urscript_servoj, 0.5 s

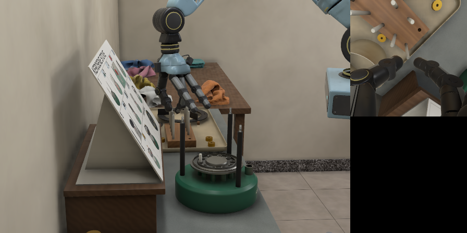R joints 24 41 45 110 -35 48 -109, 654 125 949, -6 3 -100, -86 51 7, 18, tips 0 -22 176, 30 125 157, 0 19 178, -30 125 157. Torso joints 522. Base. Camera 241 1598 1369, 25 -92 -29, -96 -27 0
servoj([0.4128, 0.7193, 0.7931, 1.9112, -0.6089, 0.8381, -1.9056])
rq_move(225)
set_thumb([0.000, -0.022, 0.176])
set_index([0.030, 0.125, 0.157])
set_middle([0.000, 0.019, 0.178])
set_ring([-0.030, 0.125, 0.157])
set_torso([0.522])
set_base([0.000, 0.000, 0.0000])

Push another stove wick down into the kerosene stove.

servoj([0.3885, 0.7483, 0.7618, 1.9199, -0.6390, 0.7991, -1.8811])
rq_move(242)
set_thumb([0.000, -0.017, 0.174])
set_index([0.030, 0.122, 0.159])
set_middle([0.000, 0.011, 0.175])
set_ring([-0.030, 0.122, 0.159])
set_base([0.000, 0.000, -0.0001])
